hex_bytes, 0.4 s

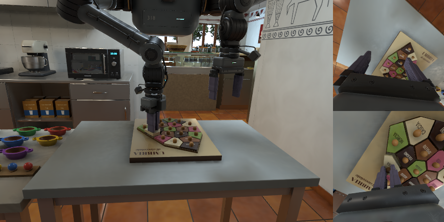R -42 290 731, 0 100 0, 54 0 84, 14. L 203 144 685, 0 100 0, -89 0 -46, 94. Base. Camera 349, 1 29 96, 100 -3 0

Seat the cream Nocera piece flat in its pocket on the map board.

8118427918037FE839E4D80080080080080080000A800800800
